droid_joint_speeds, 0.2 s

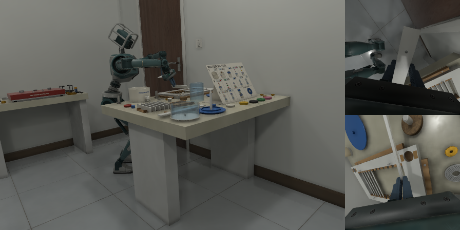R joints 96 75 -98 109 -90 61 -90, 489 -325 852, 39 23 -89, -73 -51 -45, 5. L joints 102 52 -89 115 101 -97 -34, 400 201 912, 0 0 -100, 99 -14 0, 35. Torso joints 263. Base. Camera 447 -2347 1055, 1 97 -22, 100 -2 -6

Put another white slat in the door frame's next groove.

[0.06, -0.43, -0.19, 0.19, -0.38, -0.43, 0.67, 1.00, 0.01, 0.00, 0.00, -0.01, 0.01, -0.01, -0.01, 1.00, -0.005, 0.000, 0.000, 0.00]
